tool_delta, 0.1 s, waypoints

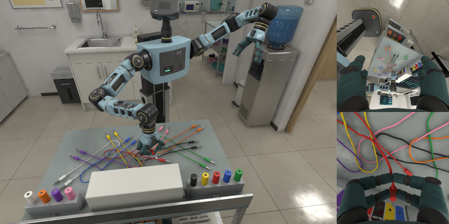R -87 659 613, 0 100 -3, 84 1 54, 0, tips 19 -5 106, 19 5 106, -19 11 107, -19 -11 107. L 408 328 977, -33 91 -23, 57 0 -82, 112, tips 19 66 131, 19 -66 131, -19 -66 131, -19 66 131. Base. Camera 734, 0 57 82, 100 1 0

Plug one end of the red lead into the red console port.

R502478500500499542500t500514485i500480477m500477476r500522476 L501500500500500500500 B500500500
